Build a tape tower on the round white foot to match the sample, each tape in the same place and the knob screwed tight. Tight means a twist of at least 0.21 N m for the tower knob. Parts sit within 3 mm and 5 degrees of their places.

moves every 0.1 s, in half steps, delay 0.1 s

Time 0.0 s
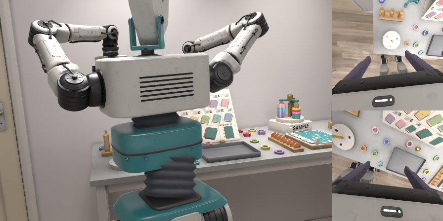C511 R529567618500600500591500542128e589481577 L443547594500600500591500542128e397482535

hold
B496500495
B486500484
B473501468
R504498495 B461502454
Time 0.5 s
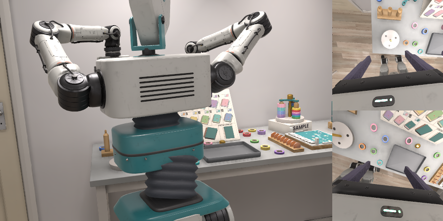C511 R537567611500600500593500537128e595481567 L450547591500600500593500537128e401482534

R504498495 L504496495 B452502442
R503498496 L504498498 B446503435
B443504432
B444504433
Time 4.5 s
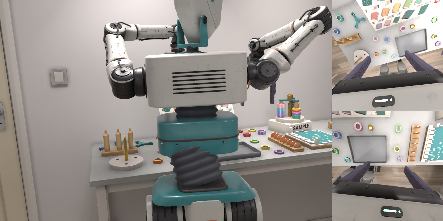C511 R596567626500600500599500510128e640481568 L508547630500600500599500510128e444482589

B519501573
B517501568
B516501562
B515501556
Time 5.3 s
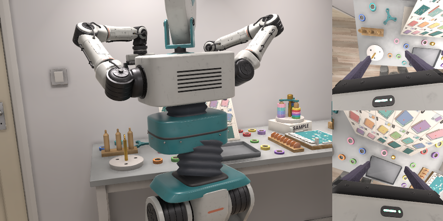C511 R555567655500600500591500542128e617481613 L470547631500600500591500542128e424482573

R502500499 B503500513
L503500501
R504498498
hold
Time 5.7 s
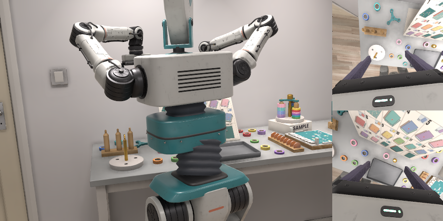C511 R551567657500600500589500545128e612481619 L467547630500600500589500545128e422482570

hold
hold
hold
hold
R501474497 L489494510500496500500
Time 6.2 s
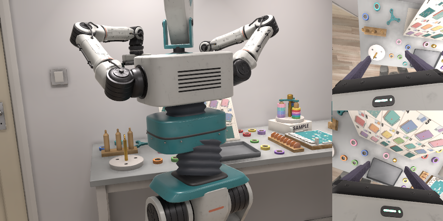C511 R551567657500600500589500545128e613481618 L467547630500600500589500545128e422482570

R503444492500502500500 L476492519500490500484
R508420477500508500500 L460512528500484500500
R520412460500516500492 L445538533500478500460
R532424440500520500500 L438560533500476500460
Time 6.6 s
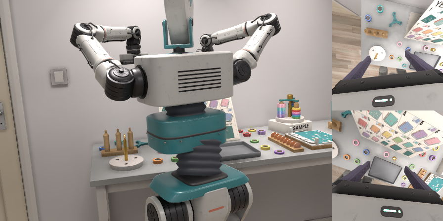C511 R553554654500600501591500541128e617478611 L460549635500600500585500553113e421485571

R546444424497522499481 L438570528500474500460
R559470415497522499500 L441574525501474502467
R567494417497522499471e569560446 L444576523501476502481e483530507
R564514437496520497500e560574464 L456566519500480500500
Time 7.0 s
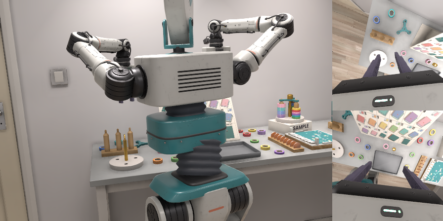C511 R564543637499600501597501525099e631487598 L447564641500600499573500568044e416493573

R558524460496516497500 L467556515500482500500
R555528471498512496490e538566473 L473552512501484502500
R556534477498512496500e528526442 L474552511501484502500
R561542486499516498500e517492412 L478554509502484499500
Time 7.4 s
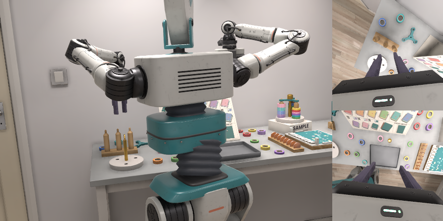C511 R575547630499600500599501515089e639500594 L440575644500600499564501577044e415498574

R565548495499516498489e506472400 L481558510502486499500
R570558508499518498500e497474418 L486546507501490502500
R575568522499520498490e498488445 L495532503
R573572536499522498500 L501518502
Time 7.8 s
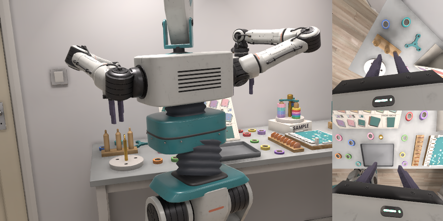C511 R591560629499600499600501501069e641497573 L436588646500600500556500583044e414504576

R567574546502522499500 L500508500500500500500
R558574558502522499500
R549574567501522497500
R539576574501522497500
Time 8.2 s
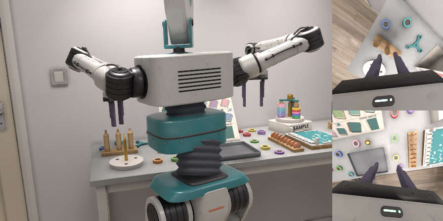C511 R605576640499600499599501484068e642499578 L436589646500600500556500583044e414505576

R529576580502522499503 L501500502
R520578577502524499500
R513584572502524499500
R508592562504522498500
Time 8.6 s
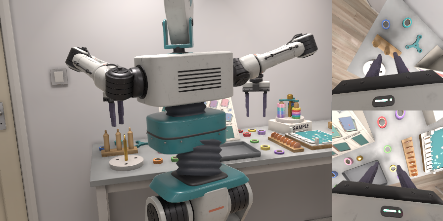C511 R611591654499600499595500469068e642505589 L436589646500600500556500583044e414505577

R501596549504520498495
R498580530502514499500
R497554515
R498528505502502499505
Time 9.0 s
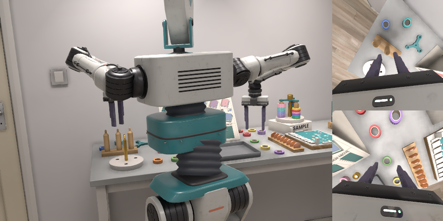C511 R612612665500600499590500456071e640516602 L436589646500600500556500583044e414505577

R496512502
hold
hold
hold
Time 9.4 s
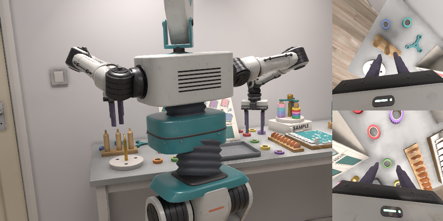C511 R612614665500600500590500456066e640516603 L436589646500600500556500583044e414505577

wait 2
L497522499
L495548498
R500500500 L495568498
L497576499
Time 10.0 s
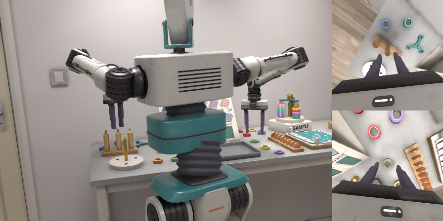C511 R612614665500600500590500456066e640516603 L435596646500600499556500583044e413509578

L500568500
L502552499
L500532500
L500514500
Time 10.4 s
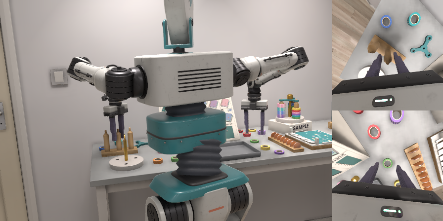C511 R612614665500600500590500456066e640516603 L435610646500600499556501583044e414516579

hold
hold
L500500500500500500470
hold
hold
